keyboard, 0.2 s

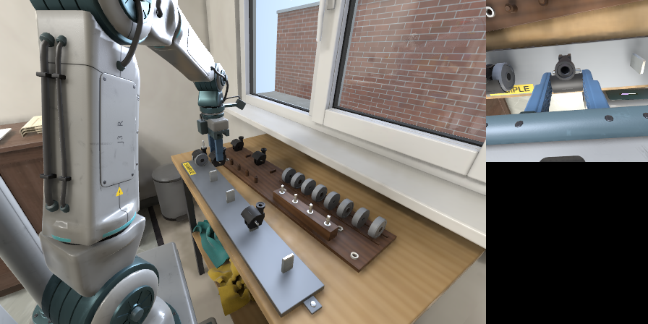R -91 300 621, 0 100 0, 48 0 -88, 37. Camera 407, -1 47 88, 100 3 0

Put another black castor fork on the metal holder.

> a8 f2 s4 x13
